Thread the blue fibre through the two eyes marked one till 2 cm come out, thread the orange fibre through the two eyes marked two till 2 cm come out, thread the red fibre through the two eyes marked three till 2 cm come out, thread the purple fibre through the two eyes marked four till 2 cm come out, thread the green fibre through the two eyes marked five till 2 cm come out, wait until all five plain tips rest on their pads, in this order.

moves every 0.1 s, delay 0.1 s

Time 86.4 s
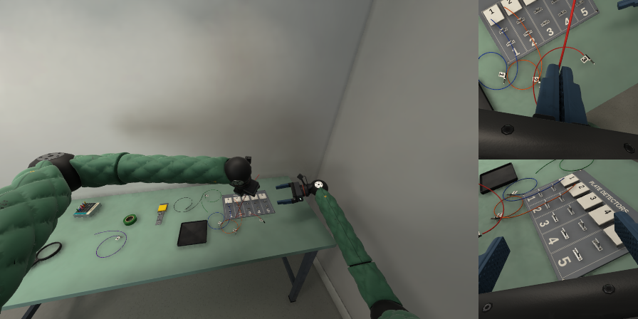C531 R553655418407534514515500599110e618667288 L510616381519586547584510447002e377562343

L537521499480489505500
L532533498482490507500
L524544498484491507500
L512554497489494505500e534529505
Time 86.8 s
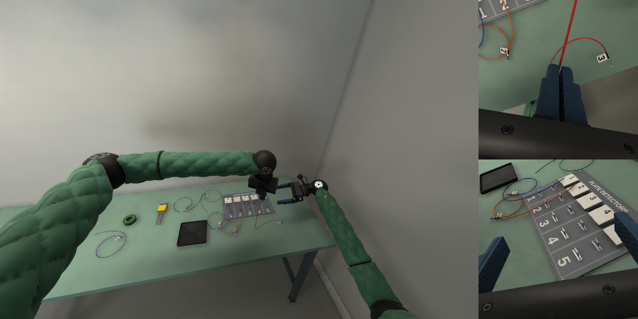C531 R553655418407534514515500599110e618666288 L527627381506598517593501463002e400568351

L501558497495497503500e517530499
L497559498
L498560498500500500500
L499558499
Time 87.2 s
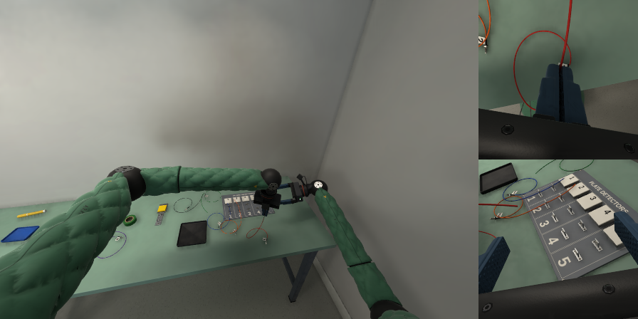C531 R553655418407534514515500599110e617667287 L530650380499600506595503469002e408582351

L496559501
L483546507
L469532512
L466515513
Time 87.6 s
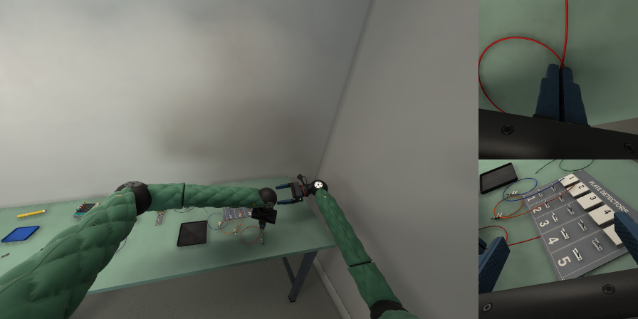C531 R553655418407534514515500599110e618667287 L529676381499600506595503469002e409594348

L472505510
L480500507
L487499504
L493499502
